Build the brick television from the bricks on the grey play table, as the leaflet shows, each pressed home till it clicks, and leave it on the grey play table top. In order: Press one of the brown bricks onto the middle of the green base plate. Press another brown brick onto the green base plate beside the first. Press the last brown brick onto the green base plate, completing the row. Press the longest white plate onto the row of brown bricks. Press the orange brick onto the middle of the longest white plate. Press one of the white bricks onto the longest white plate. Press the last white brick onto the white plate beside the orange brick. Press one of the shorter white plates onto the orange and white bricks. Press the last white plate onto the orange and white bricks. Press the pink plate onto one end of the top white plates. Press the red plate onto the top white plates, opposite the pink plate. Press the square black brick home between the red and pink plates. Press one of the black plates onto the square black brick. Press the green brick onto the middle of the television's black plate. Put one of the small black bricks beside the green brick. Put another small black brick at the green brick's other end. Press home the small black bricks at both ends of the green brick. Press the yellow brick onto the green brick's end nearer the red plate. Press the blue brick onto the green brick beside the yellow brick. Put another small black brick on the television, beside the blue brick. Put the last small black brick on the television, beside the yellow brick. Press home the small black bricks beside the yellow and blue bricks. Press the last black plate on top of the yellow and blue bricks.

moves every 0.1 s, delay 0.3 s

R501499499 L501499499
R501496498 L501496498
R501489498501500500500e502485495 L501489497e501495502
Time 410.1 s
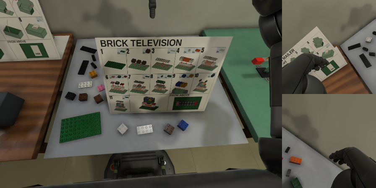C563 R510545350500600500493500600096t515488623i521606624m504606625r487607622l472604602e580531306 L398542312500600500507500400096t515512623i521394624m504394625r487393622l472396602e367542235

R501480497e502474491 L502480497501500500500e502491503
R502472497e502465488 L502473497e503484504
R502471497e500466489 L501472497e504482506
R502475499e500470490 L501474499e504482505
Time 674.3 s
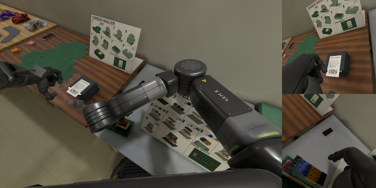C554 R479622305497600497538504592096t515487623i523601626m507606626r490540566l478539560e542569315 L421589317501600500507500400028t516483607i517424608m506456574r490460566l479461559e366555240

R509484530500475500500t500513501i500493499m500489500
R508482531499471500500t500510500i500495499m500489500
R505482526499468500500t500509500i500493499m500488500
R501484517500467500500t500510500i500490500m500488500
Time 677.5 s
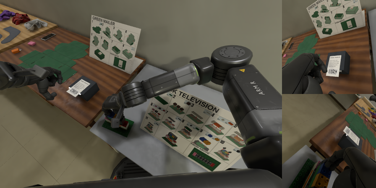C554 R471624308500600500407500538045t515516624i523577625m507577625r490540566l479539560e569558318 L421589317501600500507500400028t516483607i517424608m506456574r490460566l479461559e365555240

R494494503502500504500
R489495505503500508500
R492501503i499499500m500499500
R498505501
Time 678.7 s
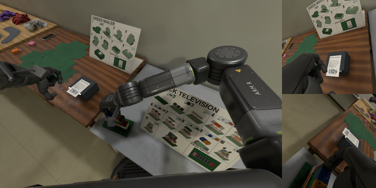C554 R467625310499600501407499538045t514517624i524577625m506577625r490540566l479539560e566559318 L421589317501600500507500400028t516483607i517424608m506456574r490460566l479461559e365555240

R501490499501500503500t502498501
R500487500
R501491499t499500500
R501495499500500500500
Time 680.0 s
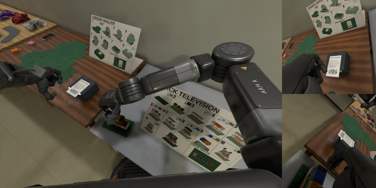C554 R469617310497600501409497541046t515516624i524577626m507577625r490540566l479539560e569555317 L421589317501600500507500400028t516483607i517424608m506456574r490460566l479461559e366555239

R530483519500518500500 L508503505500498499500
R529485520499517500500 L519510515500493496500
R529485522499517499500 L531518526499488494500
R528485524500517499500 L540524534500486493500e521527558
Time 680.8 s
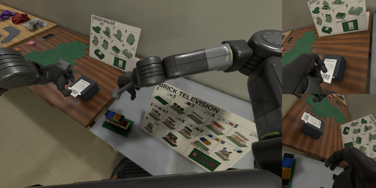C554 R489601324499600502437498577046t515516624i524577626m507577625r490540566l479539560e585545314 L432595326508600500521498402028t516483607i517424608m506456574r490460566l479461559e370563256

R526485524500515499500 L546532536503487493500
R527485524500515500500 L547534535503487493500e544526533
R528486523500515500500 L546534536503488494500
R530487522500515500500 L546534536503488494500
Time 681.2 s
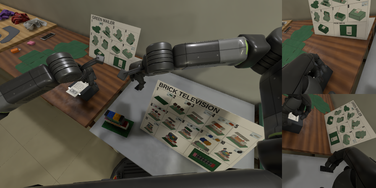C554 R499596334499600502454498589046t515516624i524577626m507577625r490540566l479539560e591542310 L450607341518598503538496408028t516482607i517424608m506456574r490460566l479461559e385575276

R531488519500516500500 L545534535503488494500
R533488516500517500500 L545535535504488494500
R535490512499517499500 L545535536504488494500e555516516
R536492507499516499500 L544535536505488494500e557512513
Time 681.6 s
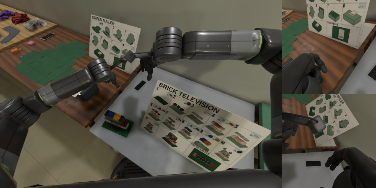C555 R510591344499600501474499597046t515516624i524577626m507577625r490540566l479539560e596540307 L469621356526596510553494415028t516482607i517424608m506456574r490460566l479461559e403586288

R537494503500516500500 L541535533505488494500e558510510
R537496499500516500500 L537535529504489495500
R537497495500516500500 L529531523504491496500
R537499492500516499500 L520528517503494497500
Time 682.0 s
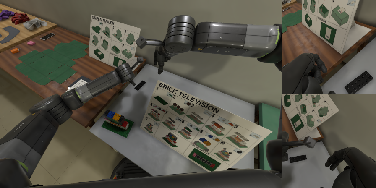C555 R524587349500600500497500600046t515516624i524577626m507577625r490540566l479539560e602538303 L488636371531593519566493425028t516482607i517424608m506456574r490460566l479461559e426593295

R534503491500514499500e518500484 L509521509502496498500e523498501
R530507490499512499500 L502510504
R521506492499509500500
R510503495
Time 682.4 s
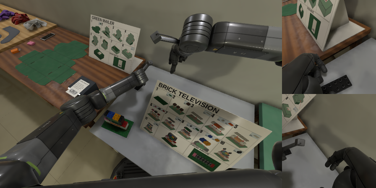C555 R539586348499600500520500598046t515516624i524577626m507577625r490540566l479539560e610539297 L500649381533590527574492434028t516482607i517424608m506456574r490460566l479461559e446595297

hold
hold
hold
R499499499
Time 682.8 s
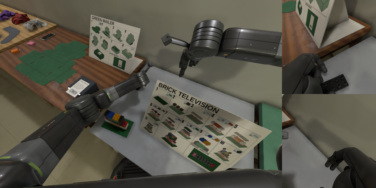C554 R549589346499600500532500595046t515516624i524577626m507577625r490540566l479539560e615539293 L501652383534590528575492435028t516482607i517424608m506456574r490460566l479461559e448594297

R498499499
L498498499
hold
hold
hold
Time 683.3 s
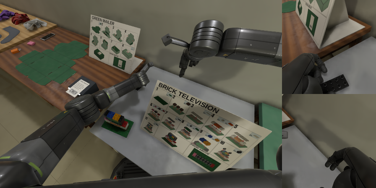C554 R549589346500600500532501595046t515516624i524577626m507577625r490540566l479539560e615539293 L501652383534590528575492435028t516482607i517424608m506456574r490460566l479461559e448594297

R499498498 L499508499e502499500
L499517499e505498501
L498520499e506499501
L499515499e505499500
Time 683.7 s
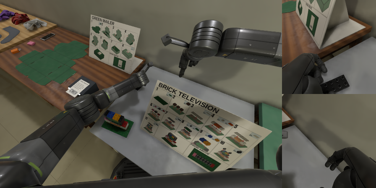C554 R548589346500600500532501595046t515516624i524577626m507577625r490540566l479539560e614539293 L501652383534590528575492435028t516482607i517424608m506456574r490460566l479461559e448594297

R499499499 L499510499e504499500
L499505499t501497499i500503500e504498501
L499503499t501491500i500508501e502498500
L500502499500500499500t502488500i501511501
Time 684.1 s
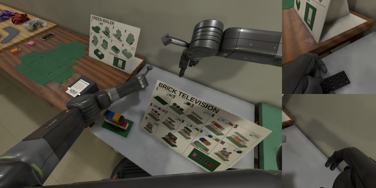C555 R548588345500600499532501595046t515516624i524577626m507577625r490540566l479539560e614539293 L501659383534590528575492435028t516482607i517424608m506456574r490460566l479461559e450594297

Lt501491500i501511501
Lt500496500i500502501
Lt499503498i500502498m500500499r500500499
Lt499500497i501506497m500500497r500500497l500499498
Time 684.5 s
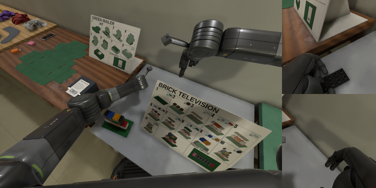C554 R548589345500600500532501595046t515516624i524577626m507577625r490540566l479539560e615539293 L500660384534590529575492435017t517475607i517431607m506456574r490460566l479461559e450593298

Lt500496497i501508497l501500497
Lm500500497r500500497l501499497
Lt501491498i501509498m500500497r500500497l501499498
Lm500500497r500500497l500500498
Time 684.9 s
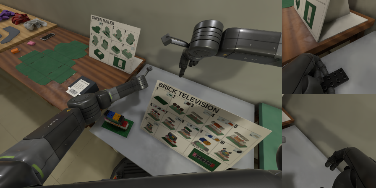C554 R548589346500600499532501595046t515516624i524577626m507577625r490540566l479539560e614539293 L501660383534590529575492435017t517476606i518433606m506456573r490460565l479461559e450593298

L500498498m500500497r500500497l500500498
L500493498t501492497m500500497l500500498
L499477498500501500500m500500497r500499497l500499498
L497462496500503500500t500495497i501507497m500500497l500499498
